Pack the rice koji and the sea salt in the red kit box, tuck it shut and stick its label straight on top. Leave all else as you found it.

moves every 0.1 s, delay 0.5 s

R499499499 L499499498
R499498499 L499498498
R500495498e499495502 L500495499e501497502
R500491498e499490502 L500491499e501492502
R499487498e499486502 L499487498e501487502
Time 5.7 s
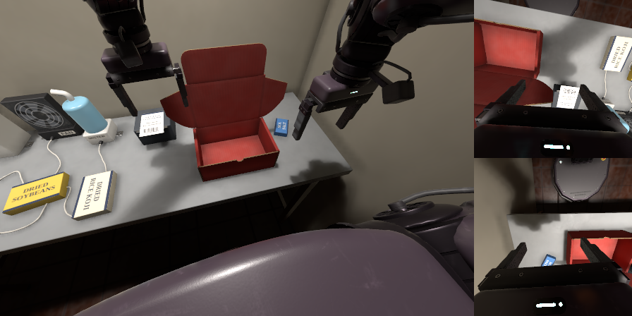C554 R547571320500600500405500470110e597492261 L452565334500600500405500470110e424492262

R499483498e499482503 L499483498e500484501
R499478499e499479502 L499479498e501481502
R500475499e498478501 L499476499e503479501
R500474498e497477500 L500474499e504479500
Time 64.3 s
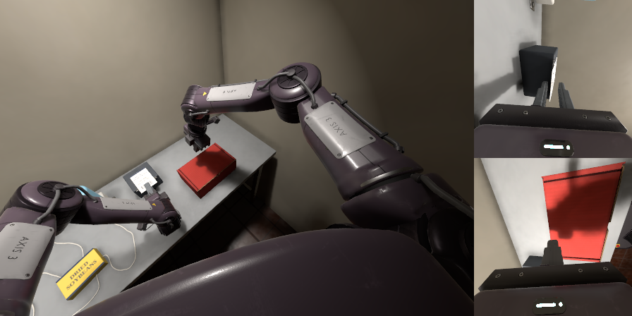C554 R453645366478597509569522431000e528549324 L401666332436511576492401507021e406579276

hold
hold
hold
hold
hold
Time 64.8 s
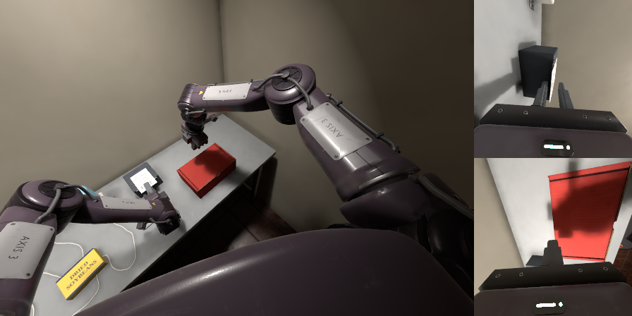C554 R451644368478597511569524432000e527549323 L400666333436511576492401507021e406579276

hold
hold
L502499499
R503499499
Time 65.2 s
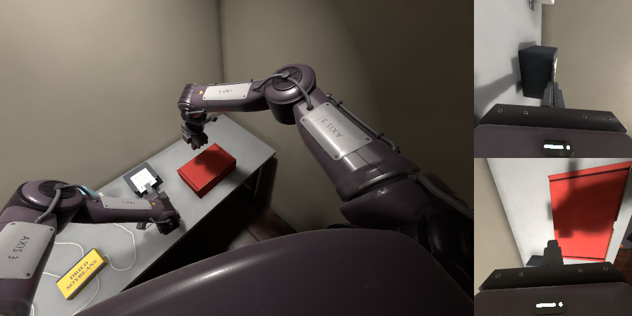C554 R451644368478597511569524432000e527549323 L400666333436511576492401507000e406579276

hold
hold
hold
L502487499
L503476499
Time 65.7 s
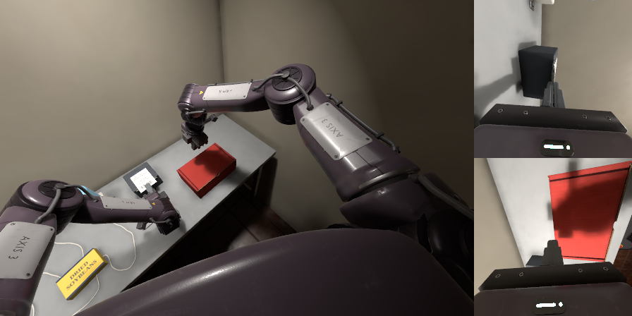C554 R451644368478597511569524432000e527549323 L400666333436511576492401507000e406579276

L504472499
L506473501
L514477504e495497496
L524482506500500500500
L534487509
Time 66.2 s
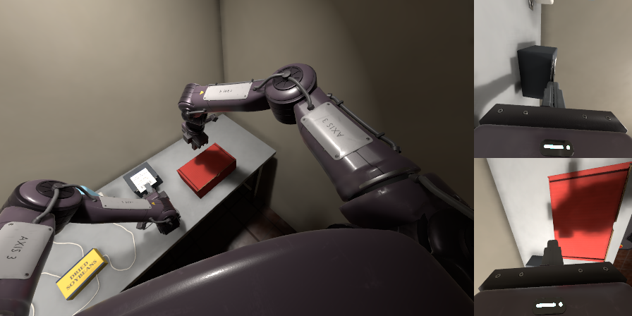C554 R451644368478597511569524432000e527549323 L400664333436511576492401507000e405578275

L542489511499500500500
L546491512499500499500
L547492513499500499500
L548494513
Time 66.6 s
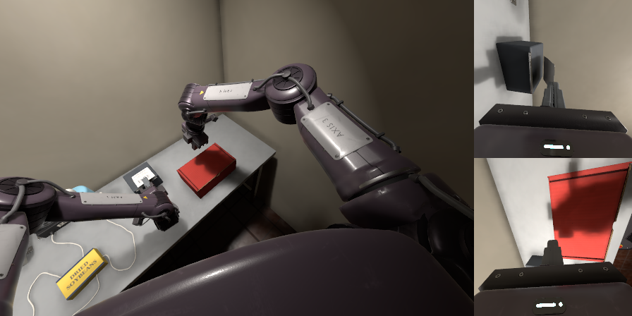C554 R451644368478597511569524432000e527549323 L404652334436511576492401508000e399573274

L549497512500500499500
L549499513499500499500
L548500513
L547502512499500499500
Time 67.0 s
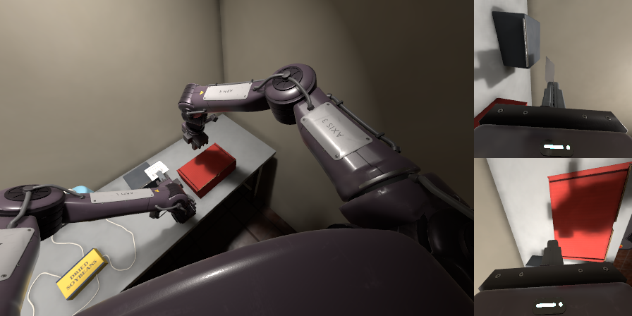C554 R451644368478597511569524432000e527549323 L420648339436513575491401509000e402579273

L546503512
L540502510500501499500
L534502508500501499500
L525502506
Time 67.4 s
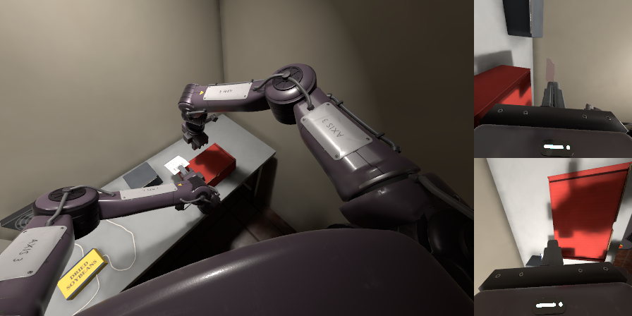C554 R451644368478597511569524432000e527549323 L442647345435515575490401510000e414587276

L517501504499500499500
L508500501
L502499499
hold
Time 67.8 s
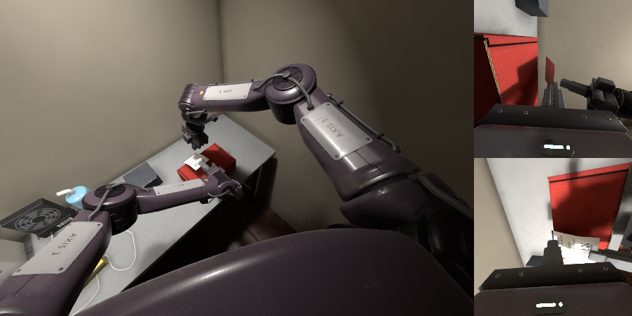C554 R451644368477597511569524431000e527549323 L461648351436516575488401511000e431591280

hold
hold
hold
L498499499
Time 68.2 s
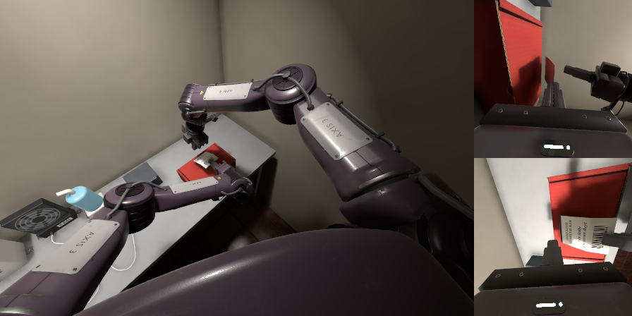C554 R451644368477597511569524431000e526549323 L469649353436517574488402512000e439591281

hold
L499499498
hold
hold
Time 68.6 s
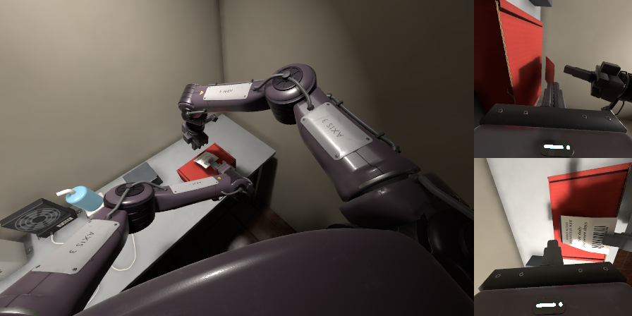C554 R451644368477597511569524432000e527549323 L469649353436518575487402512000e440591281

R502510496 L500508498
R503522494500499501500 L500516497501501500500
R504527494 L501518497
R504526494 L502516497500501500500
R503523495 L502514497
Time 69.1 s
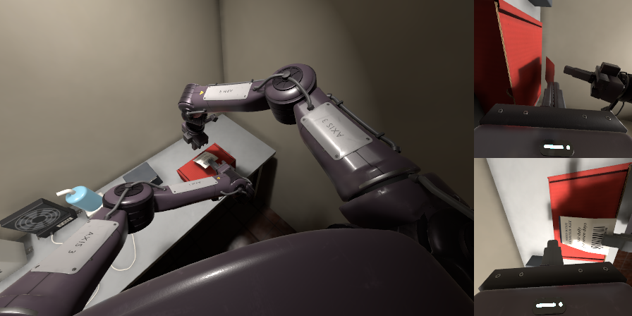C554 R451644368477597511569524432000e527549323 L469649353436518575487402512000e439591281

R501520497 L501510497
R500517497 L500506497
R500514497 L500501498500500500512
R500507498
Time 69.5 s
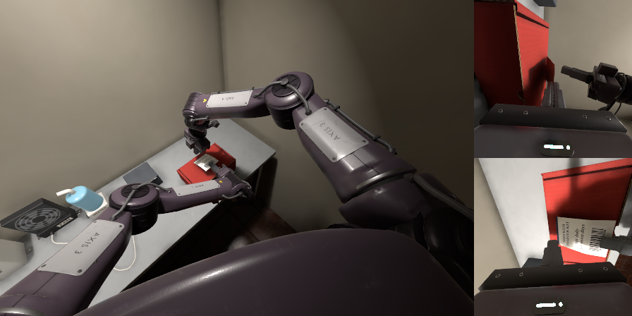C554 R452652366476597510569524432000e527553323 L469654352436517575488401512000e442592280

hold
hold
hold
hold
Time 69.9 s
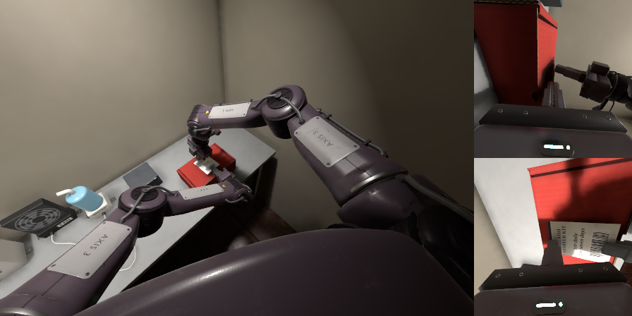C554 R453662365477597510569524432000e526560322 L470659352437517576488401512000e445593280

hold
hold
R501503499 L506496491
L512493483500500499503
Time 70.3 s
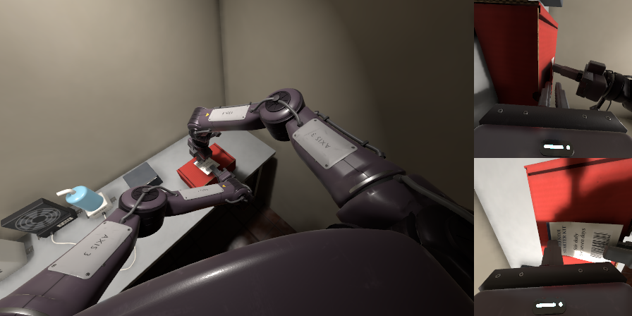C554 R452664365476597511569524432000e525561322 L470659352437517576488401512012e445593280

R501504499 L511491478500501499500
R501502499 L505491476500503500510
R502495498 L497490471500506500500e475505495
R504488495 L489488467500508500509
R513488486 L485486464500510500500
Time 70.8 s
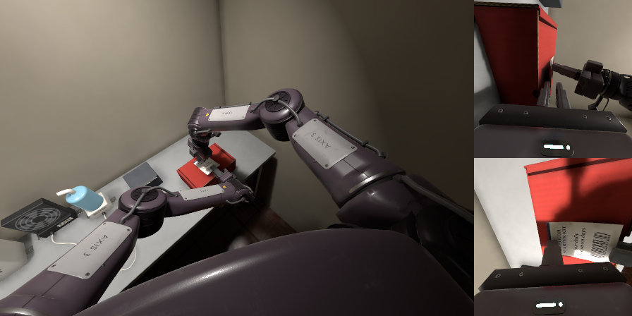C554 R452664366476597510569524432000e525561322 L472658350437517576488401512012e445594280

R521494477 L484486461501510501506
R518507482e517499504 L487487464501509501500e469486500
R508515492 L490489471501508500503e477476508
R501512497 L490493479500506500500e486475511
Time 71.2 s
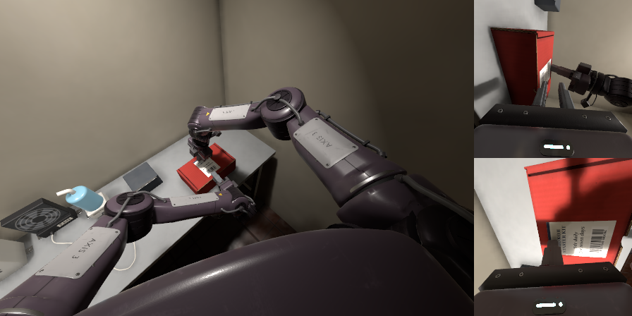C554 R453662365477597510569524432000e526560322 L473654338442518580488402514029e437596277

R499503499 L492496486500504501500e493480509
R501495498 L495498492e498489506
R503488495 Le499496502
R512488487 L500499499500500500500
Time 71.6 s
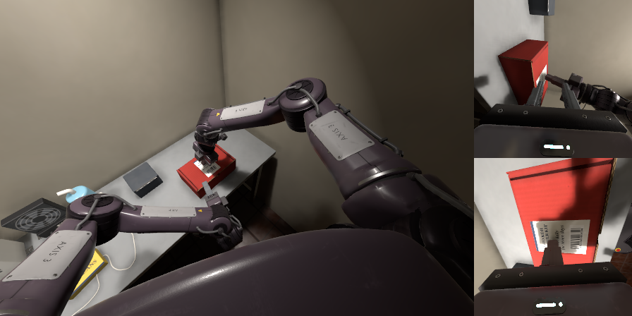C554 R460663359476597511569525432000e536557326 L467649323455518588490402515040e420594276

R521494480
R517507483
R507516492
R501513497 L500500500
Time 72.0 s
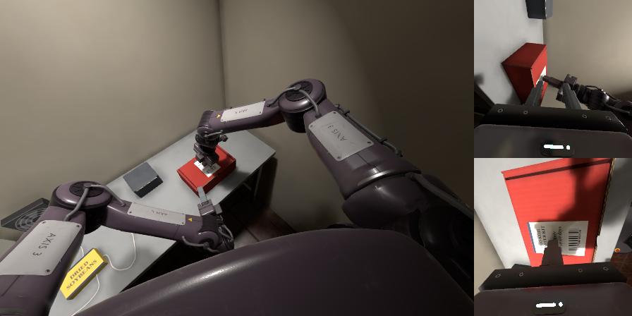C554 R460663358477597510569524432000e536557325 L464647317460517590492402515040e417585279

hold
hold
hold
hold
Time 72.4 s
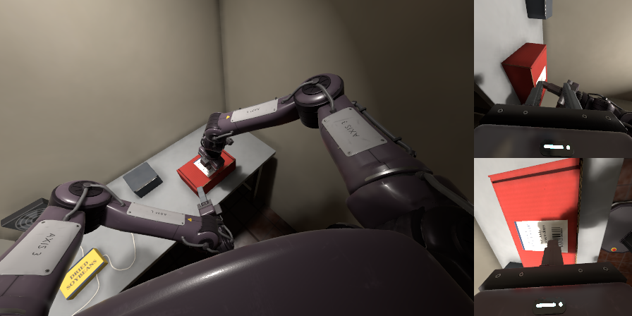C554 R466663352476597511569524432000e544555327 L464647317460517590492402515040e416585279

hold
L499500500
hold
L500499500
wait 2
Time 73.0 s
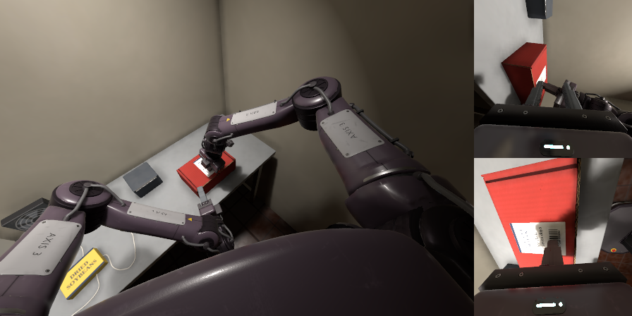C554 R466664352477597511569524432000e543557327 L464647318460517590491402515040e416585279

R499492499
R500480500500500501510
R504474505500500501507
R511476508500500500515e509484502
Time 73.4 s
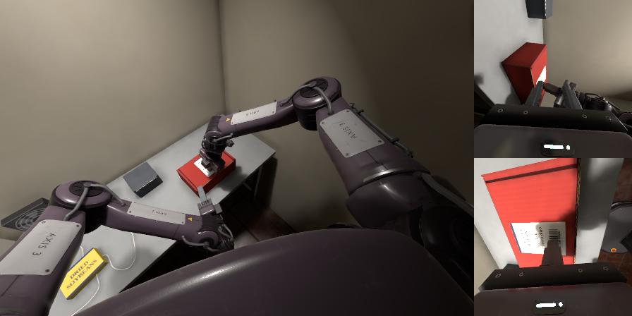C554 R467664352477597511569524432000e543557327 L464647318460517590491402515040e416585280

R519478516e512485500
R525480524500500500527e516487500
R529481529
R530481530500500500519
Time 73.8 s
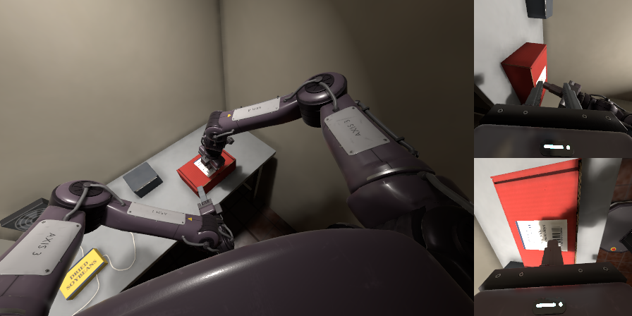C554 R467659352476597510569524432000e546554327 L464647317460518590491402515040e417585279

R527482526
R523484522500500500504
R517488516
R511492510
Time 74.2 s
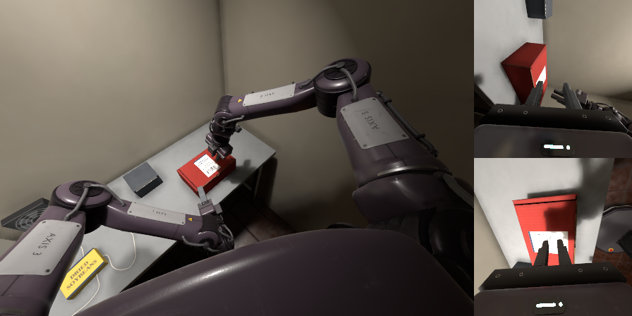C554 R476650361476597510569524432024e552548327 L464647317460517590491402515040e417585279

R505495505
L499500499
hold
hold
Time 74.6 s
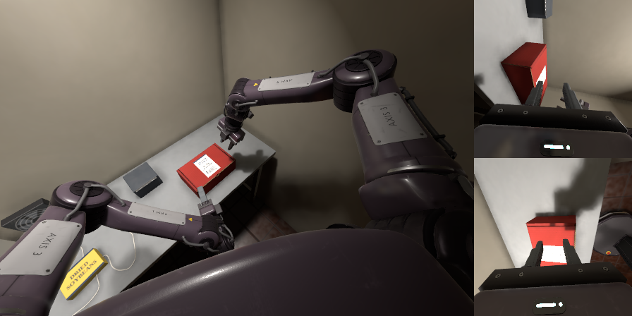C554 R487643373476597510569524432040e560544326 L464647317460518590491402515040e417585279

hold
hold
R499499498
R498500498
R498500498
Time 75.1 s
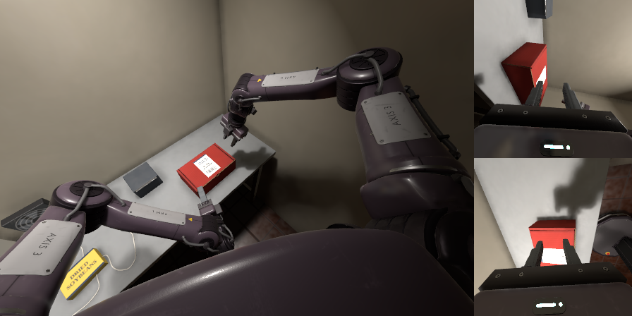C554 R489641375476597510569524432040e561543326 L464647317460518590491402515040e417585279

hold
hold
hold
hold
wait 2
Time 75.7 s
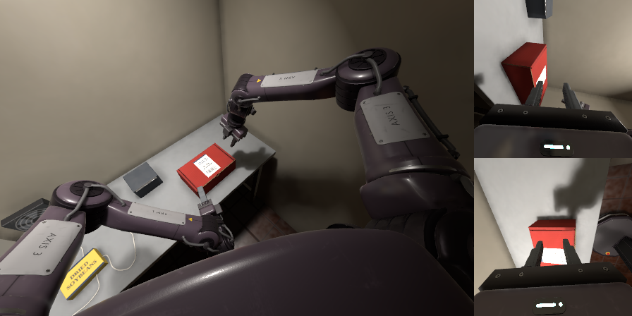C554 R489642375476597510569524432040e561543326 L464647317460518590491402515040e417585279

hold
hold
hold
hold
